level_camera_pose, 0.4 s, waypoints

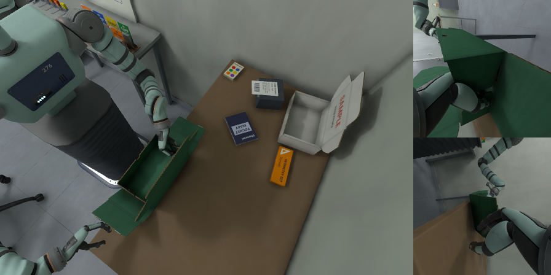R -327 743 -6, 65 76 3, 30 -29 91, 28, tips 13 19 104, 18 59 105, 3 60 105. L -114 777 305, 65 72 -24, 43 -9 90, 0, tips 9 -32 104, 17 -42 105, 1 -42 105. Base. Camera 1574, 1 90 43, 100 -1 0
R418686248565576503530471591028t500500500i500500500m500500500 L471694326565572476543491590000t500500500i500500500m500500500 B500500500

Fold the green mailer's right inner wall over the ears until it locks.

R420682250565576502530471591028 L472696326566572476543490590000t508470484i499520489m503509494
